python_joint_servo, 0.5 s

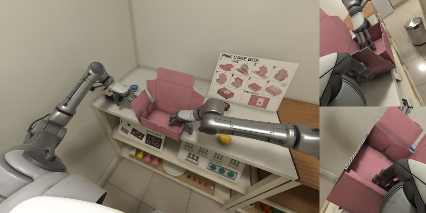R joints 72 33 -86 106 64 -38 14, 554 105 875, 2 5 -100, 15 99 5, 104, tips 9 -7 133, 25 113 135, 7 112 135, -11 113 132. L joints 17 54 8 102 96 -97 -53, 533 437 938, 2 -9 -100, -23 97 -9, 100, tips 9 6 134, 25 -112 135, 6 -109 136, -11 -107 132. Torso joints 730. Base. Head 25 43. Camera 128 36 1434, 66 30 -69, 42 -91 0
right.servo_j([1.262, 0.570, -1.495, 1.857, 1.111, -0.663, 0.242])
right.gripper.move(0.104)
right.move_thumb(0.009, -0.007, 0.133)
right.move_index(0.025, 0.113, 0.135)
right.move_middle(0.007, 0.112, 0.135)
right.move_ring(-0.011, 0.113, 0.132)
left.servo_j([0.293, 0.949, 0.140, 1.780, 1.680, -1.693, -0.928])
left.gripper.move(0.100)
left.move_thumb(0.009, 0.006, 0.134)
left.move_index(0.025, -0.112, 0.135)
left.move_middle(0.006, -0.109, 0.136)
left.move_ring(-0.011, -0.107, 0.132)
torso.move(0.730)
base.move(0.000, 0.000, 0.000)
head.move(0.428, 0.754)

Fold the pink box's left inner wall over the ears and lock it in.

right.servo_j([1.274, 0.553, -1.516, 1.835, 1.146, -0.688, 0.231])
right.gripper.move(0.089)
right.move_thumb(0.009, -0.006, 0.133)
right.move_middle(0.007, 0.100, 0.137)
left.servo_j([0.355, 0.956, 0.098, 1.765, 1.692, -1.733, -0.944])
left.gripper.move(0.101)
left.move_thumb(0.009, 0.007, 0.134)
left.move_index(0.025, -0.110, 0.135)
left.move_middle(0.006, -0.112, 0.135)
left.move_ring(-0.011, -0.111, 0.131)
head.move(0.426, 0.755)
